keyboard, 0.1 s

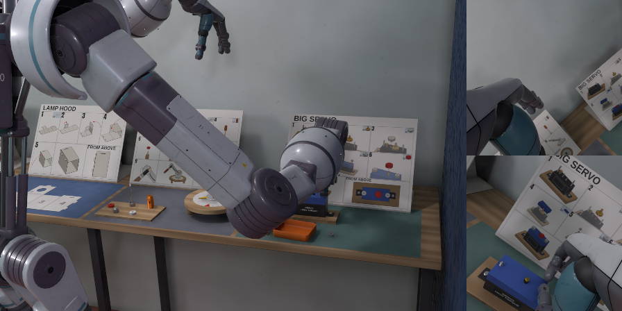R 255 622 1509, -2 100 -1, 29 1 96, 9, tips 24 37 133, 26 79 135, 9 55 87. L -73 191 1644, 0 100 0, -52 0 -85, 119, tips 21 14 152, 30 -130 154, 6 -130 154. Base. Camera 704, -1 31 95, 100 5 0

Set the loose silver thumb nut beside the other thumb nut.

R> s1 e10 x1
